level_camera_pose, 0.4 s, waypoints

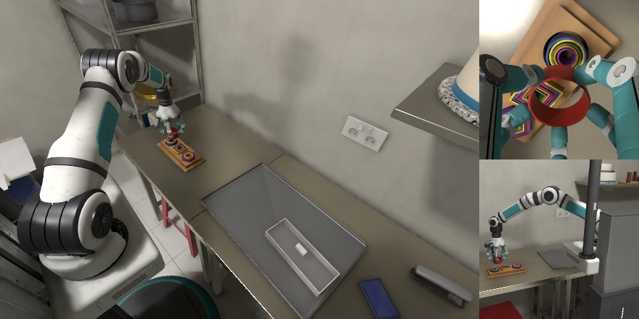R -312 687 915, 0 100 -1, 90 0 43, 57, tips 0 -36 146, 34 -11 146, 21 30 146, -21 30 146, -34 -11 146. Base. Camera 1595, 2 69 72, 100 -3 0
R422672479500600499590500543057t500500500i500500500m500500500r500500500l500500500 B500500500

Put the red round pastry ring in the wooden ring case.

R417681482500600500590500543042t500503499i494502498m497496499r503495498l506502498
